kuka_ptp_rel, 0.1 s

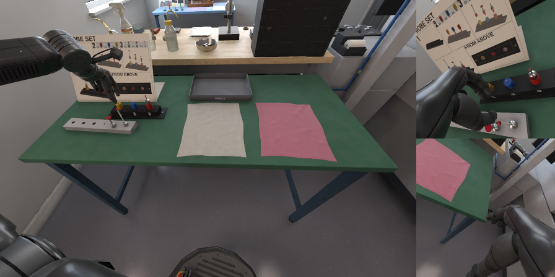R joints 108 97 -74 126 -93 80 -150, 374 -403 1014, 0 0 -100, 100 0 0, 96, tips 15 -12 123, 21 106 124, 4 106 125, -13 107 122, -28 104 102. L joints -21 114 21 93 79 -58 61, 516 529 963, 0 0 -100, -79 -61 0, 30, tips 15 -24 125, 24 -69 125, 6 -69 125, -10 -41 65, -21 -40 59. Torso joints 212. Base. Camera 131 25 1296, 62 22 -75, 29 -96 -4

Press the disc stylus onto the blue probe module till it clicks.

L: PTP_REL {A1 5.09, A2 -5.40, A3 -2.23, A4 0.93, A5 -1.95, A6 -1.74, A7 -4.89}
L: GRIP(29.3)
L: SET_little({little_x 0.2, little_y 1.1, little_z 1.6})
